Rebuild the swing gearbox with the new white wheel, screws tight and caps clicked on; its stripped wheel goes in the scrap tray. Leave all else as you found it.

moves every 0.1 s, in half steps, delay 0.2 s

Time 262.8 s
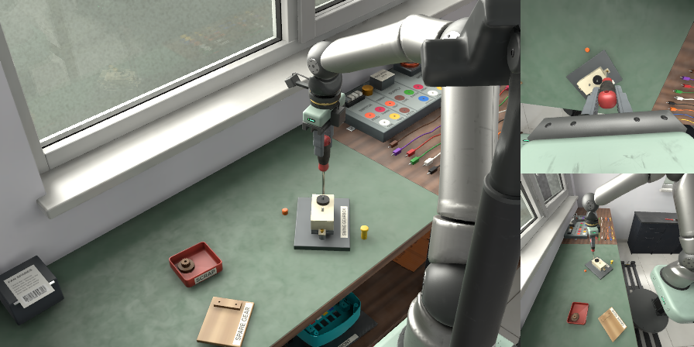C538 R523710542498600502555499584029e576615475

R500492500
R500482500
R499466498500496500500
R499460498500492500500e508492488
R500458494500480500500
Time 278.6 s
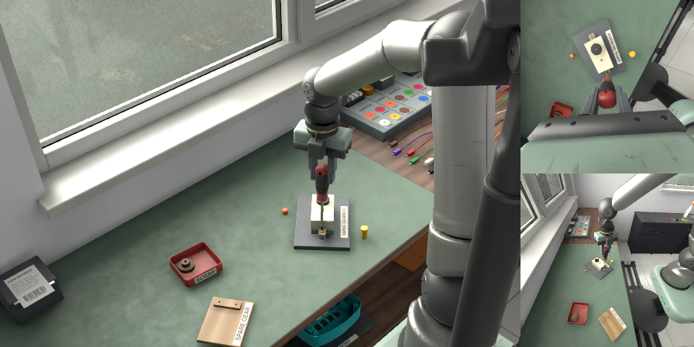C538 R521709514500600502599500489029e565601451

R500500500500390500500
R499500498500390500500e525506513
R497500499500388500500
R500500500500388500500
R499498498500390500500
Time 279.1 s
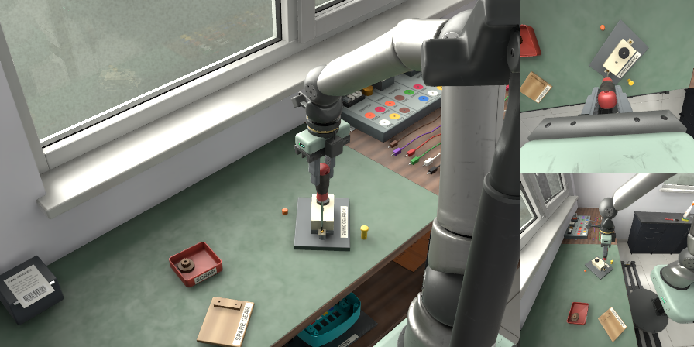C538 R520709514498600501557500582029e571603454

R499500498500390500500e533514523
R500500500500388500500
R500500500500390500500
R499500498500390500500e539520532
R501500497500390500500
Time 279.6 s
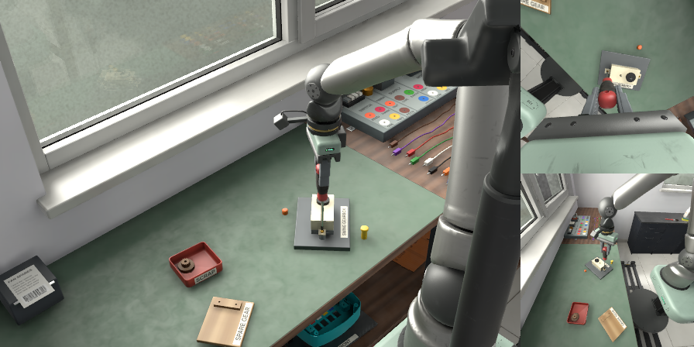C538 R520709514498600499455500589029e579606460

R502500499500394500500
R500500500500412500500
R500500500500436500500e528524525
R501500497500466500500
hold
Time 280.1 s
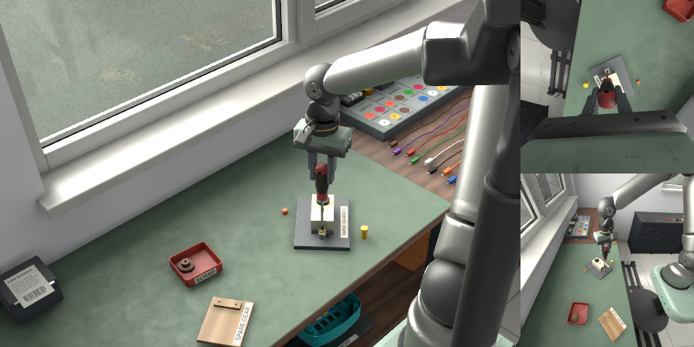C538 R520709513500600498405500532029e589613468

hold
R499500503500500500500
hold
R500500500
hold
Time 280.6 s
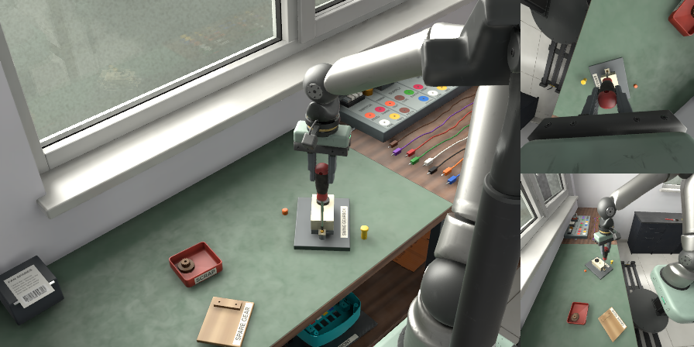C538 R520709513500600498404500527029e590614469

R500502500
R500506500
R500510500500504500500
R498506501500524500500
R498506501500550500500
R498506501500580500500
